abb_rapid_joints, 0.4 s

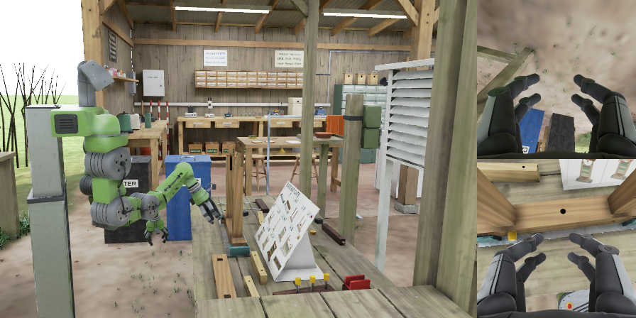R joints -44 1 66 44 111 116 -72, 551 74 789, 51 -21 -83, -35 -94 2, 39, tips 19 -27 147, 18 28 147, -18 27 147, -18 -27 147. L joints 40 -13 19 88 143 91 111, 358 488 548, 12 33 -94, -99 6 -11, 52, tips 19 34 146, 18 -34 146, -18 -34 146, -18 34 146. Torso joints 539. Base. Camera 1 -1515 1364, 38 91 -18, 92 -38 1
T_ROB_R: MoveAbsJ [-43.5,1.1,65.9,43.7,110.6,116.4,-72.2], vmax, fine, tool0;
T_ROB_R: g_MoveTo 38.8;
T_ROB_R: Set_thumb [18.6,-27.1,147.2];
T_ROB_R: Set_index [18.4,27.7,147.1];
T_ROB_R: Set_middle [-18.4,26.6,146.7];
T_ROB_R: Set_ring [-18.4,-26.6,146.8];
T_ROB_L: MoveAbsJ [40.2,-13.5,19.5,88.2,143.0,91.0,111.5], vmax, fine, tool0;
T_ROB_L: g_MoveTo 52.4;
T_ROB_L: Set_thumb [18.7,34.0,146.4];
T_ROB_L: Set_index [18.4,-34.4,146.4];
T_ROB_L: Set_middle [-18.4,-34.4,146.2];
T_ROB_L: Set_ring [-18.4,34.3,146.5];
Set_torso [539.0];
Set_base [0.0,0.0,0.0];

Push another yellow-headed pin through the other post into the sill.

T_ROB_R: MoveAbsJ [-39.4,-19.4,75.9,56.7,102.3,118.7,-74.1], vmax, fine, tool0;
T_ROB_R: Set_index [18.4,27.9,147.2];
T_ROB_R: Set_middle [-18.4,27.3,147.0];
T_ROB_R: Set_ring [-18.4,-27.3,147.2];
T_ROB_L: MoveAbsJ [40.2,-13.4,19.4,88.1,142.9,90.9,111.5], vmax, fine, tool0;
T_ROB_L: g_MoveTo 52.7;
T_ROB_L: Set_index [18.4,-35.1,146.4];
T_ROB_L: Set_middle [-18.4,-35.0,146.2];
T_ROB_L: Set_ring [-18.4,34.0,146.5];
Set_base [0.0,0.1,0.0];
